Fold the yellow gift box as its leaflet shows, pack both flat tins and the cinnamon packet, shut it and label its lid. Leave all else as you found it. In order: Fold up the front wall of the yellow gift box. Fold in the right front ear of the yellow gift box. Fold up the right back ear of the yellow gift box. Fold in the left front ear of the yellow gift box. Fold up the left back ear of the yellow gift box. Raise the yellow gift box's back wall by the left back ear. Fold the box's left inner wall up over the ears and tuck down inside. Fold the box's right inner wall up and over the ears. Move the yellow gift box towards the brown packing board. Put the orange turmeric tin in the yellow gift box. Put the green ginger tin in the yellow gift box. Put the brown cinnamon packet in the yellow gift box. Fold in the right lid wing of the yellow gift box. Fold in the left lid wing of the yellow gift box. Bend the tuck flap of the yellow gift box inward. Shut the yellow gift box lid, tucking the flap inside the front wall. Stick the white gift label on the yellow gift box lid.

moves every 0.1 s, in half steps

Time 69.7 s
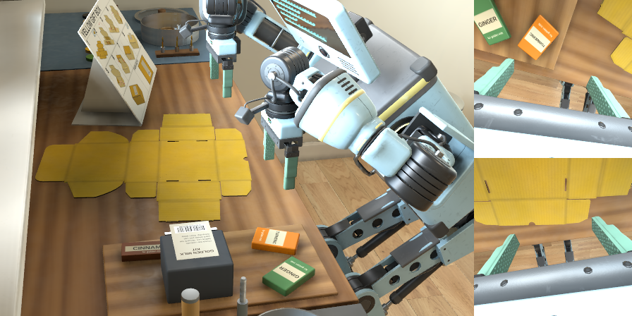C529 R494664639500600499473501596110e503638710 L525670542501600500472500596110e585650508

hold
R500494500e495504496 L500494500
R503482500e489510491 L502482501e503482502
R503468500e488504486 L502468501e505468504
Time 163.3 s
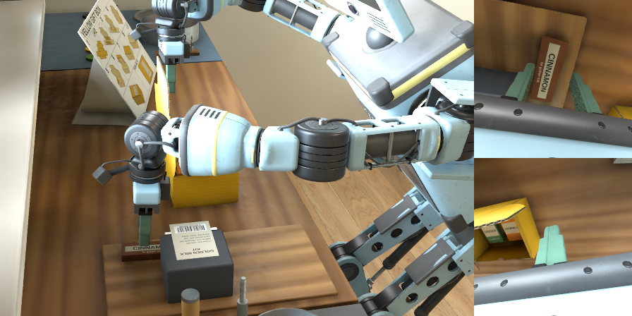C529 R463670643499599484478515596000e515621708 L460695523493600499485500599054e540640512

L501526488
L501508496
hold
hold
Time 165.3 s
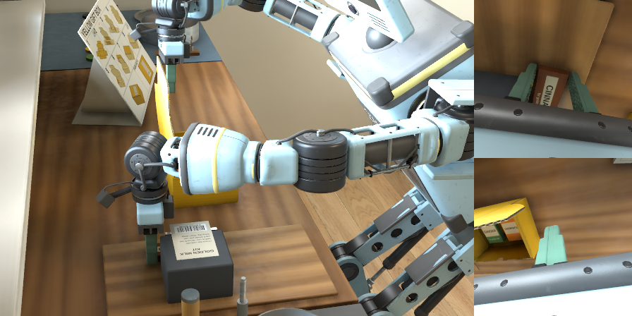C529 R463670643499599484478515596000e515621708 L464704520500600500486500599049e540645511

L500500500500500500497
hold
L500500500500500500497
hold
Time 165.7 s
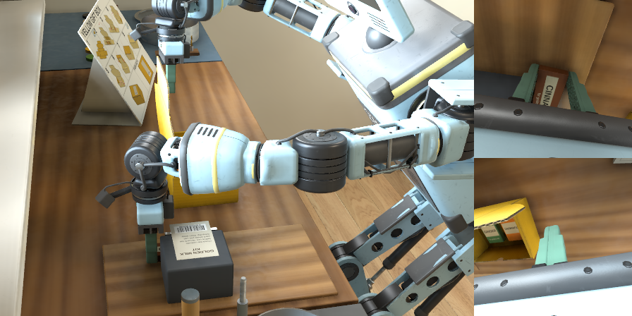C529 R463670643499599484478515596000e515621708 L464704520500600500486500599043e540645511

L500500500500500500497
hold
L500500500500500500497
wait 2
L498492503
L495482509
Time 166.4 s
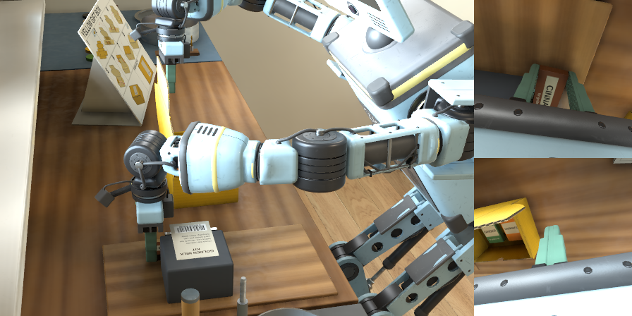C529 R463670643499599484478515596000e515621708 L463703521500600500486500599041e540645511

L493470525e492482517
L492464537e489474524
L494448533
L500432523
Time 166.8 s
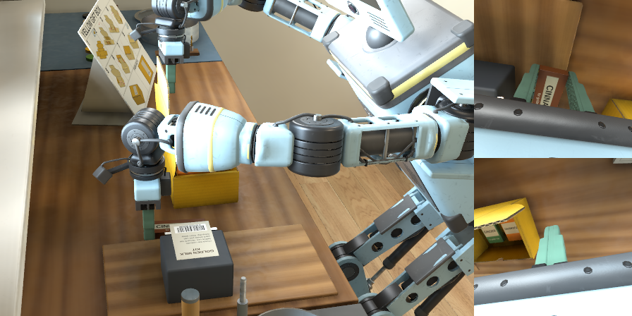C529 R463670643499599484478515596000e515621708 L462696527500600500486500599041e538640516

L503418510
L505416504
L506428502
L504450501
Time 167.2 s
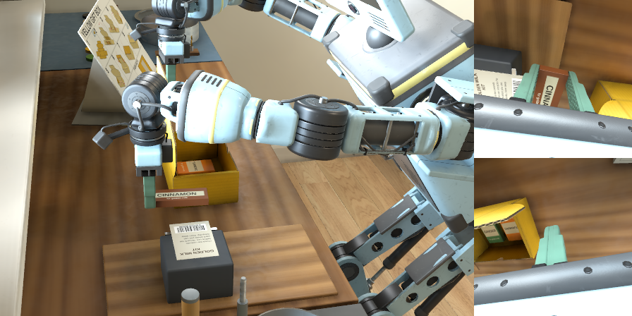C529 R463670643499599484478515596000e515621708 L463677528500600500486500599041e539632517

L502474501
hold
L500500500
hold
L502500501500502500500
L518500509500510500500
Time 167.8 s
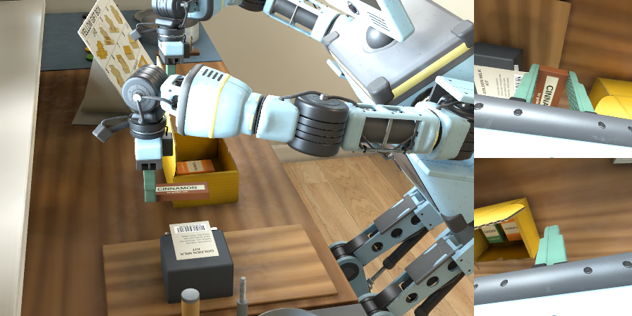C529 R463670643499599484478515596000e515621708 L463675528500600500486500599041e539630518

L536500518500518500500e527488455
L559500526500528500500e540486440
L574500535500536500500e545490436
L583502540500542500500e544496441
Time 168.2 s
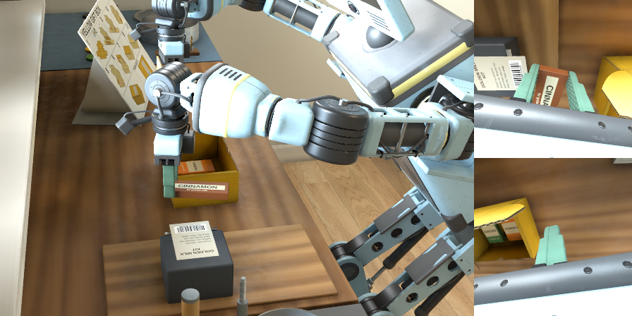C529 R463670643499599484478515596000e515621708 L473675533500600499503501600041e547628506

L588502544500546500500e545498446
L588500546500546500500e539496457
L587502548500546500500e529496469
L572502554501544498500e518494484
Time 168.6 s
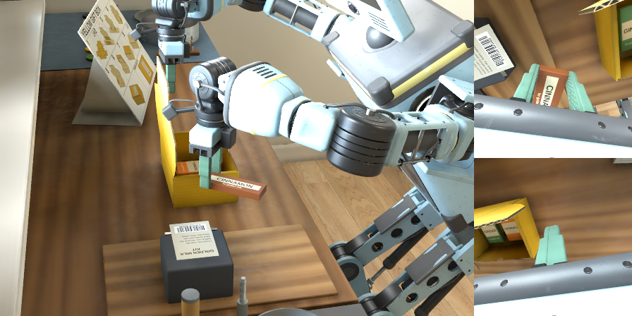C529 R463670643499599484478515596000e515621708 L494676544498600499540501592041e555627496

L553502562500544497500e498498503
L527504572498542499500e477502523
L505506581500542500500e464500540
L483506586500540500500e454500555
